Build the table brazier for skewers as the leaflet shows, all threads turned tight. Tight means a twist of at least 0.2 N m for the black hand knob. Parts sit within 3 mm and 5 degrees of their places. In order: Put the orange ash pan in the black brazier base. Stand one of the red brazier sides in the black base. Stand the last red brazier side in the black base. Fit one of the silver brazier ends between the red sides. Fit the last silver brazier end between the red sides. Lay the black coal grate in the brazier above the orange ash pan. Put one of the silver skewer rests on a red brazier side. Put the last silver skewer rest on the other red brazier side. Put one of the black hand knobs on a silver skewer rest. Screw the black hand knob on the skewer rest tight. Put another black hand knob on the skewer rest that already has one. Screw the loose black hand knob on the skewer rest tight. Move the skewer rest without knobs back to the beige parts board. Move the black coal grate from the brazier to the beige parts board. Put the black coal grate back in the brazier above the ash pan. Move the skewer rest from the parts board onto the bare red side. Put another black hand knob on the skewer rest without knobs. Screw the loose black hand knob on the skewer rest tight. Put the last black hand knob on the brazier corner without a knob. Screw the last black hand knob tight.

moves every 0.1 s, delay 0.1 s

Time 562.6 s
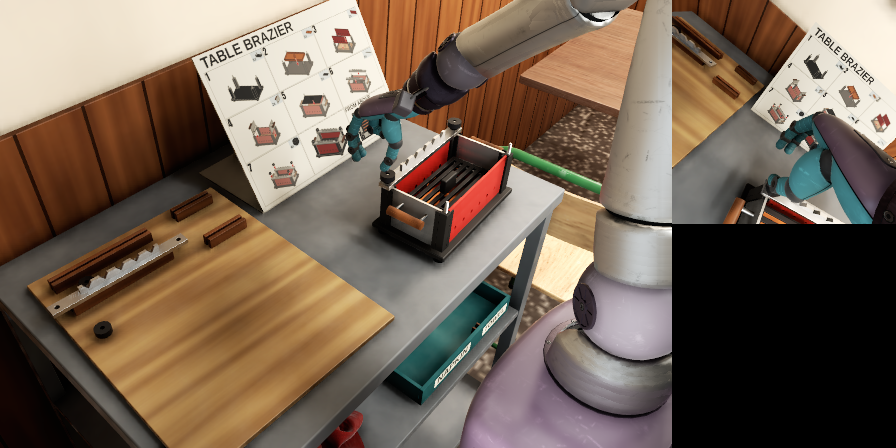C540 R508649456492600500422494562035t515522625i524571626m507573625r490540566l479539560e571542385

R425499475500502498500
R425499474500502498500
R425498475500503499500
R425498474500503499500
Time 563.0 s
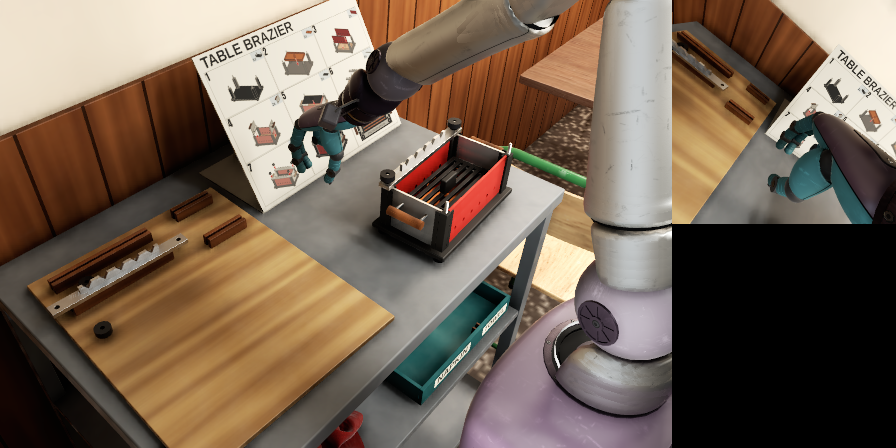C540 R488649450494600500423496563035t515522625i524571626m507572625r490540566l479539560e560543383

R425498474500503499500
R425499473
R424499474501502498500
R425500474501502498500
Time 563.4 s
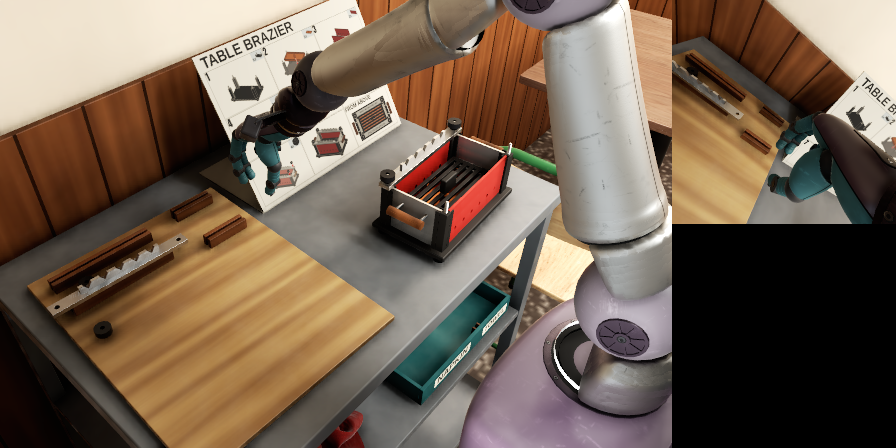C540 R466649442496600500425497566035t515522625i524571626m507572625r490540566l479539560e543547376

R425501474501503498500
R426504474500503499500
R427508475500503499500e446539475
R429515476500502499500
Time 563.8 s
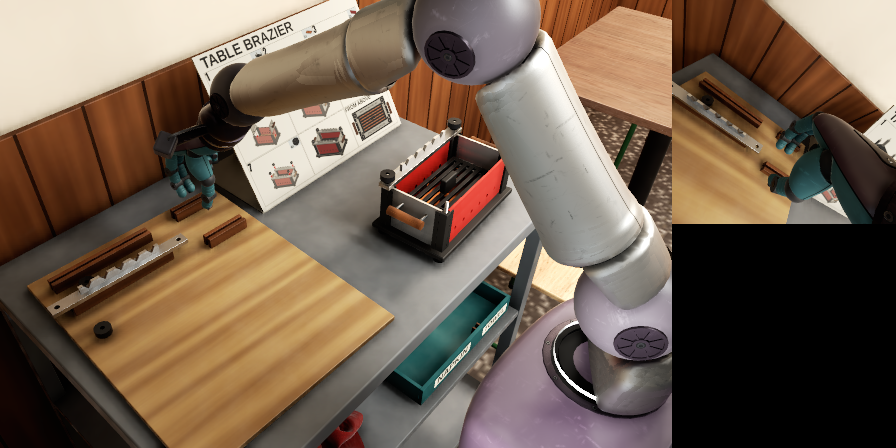C540 R440649433498600500427499568035t515522625i524571626m507572625r490540566l479539560e522558366

R433524477500502499500
R441537479500502499500
R452546483
R468548488
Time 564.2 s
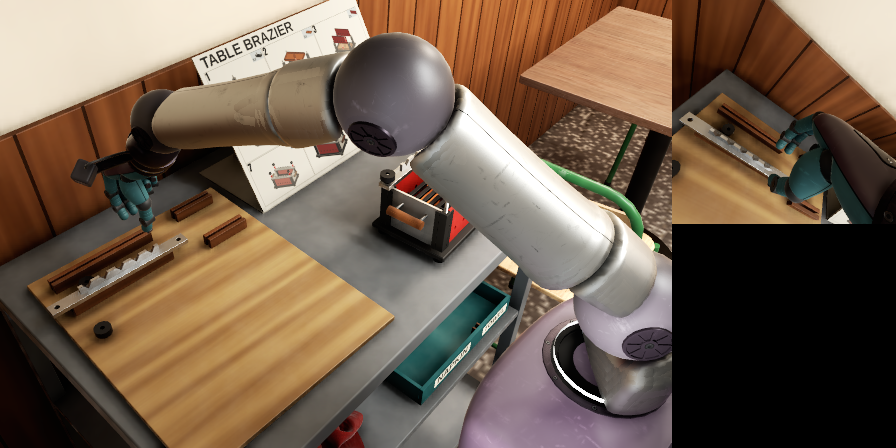C540 R419657426500600500428500570035t515522625i524571626m507572625r490540566l479539560e507573361

R482542493
R493528497500500500500
R498515499
hold
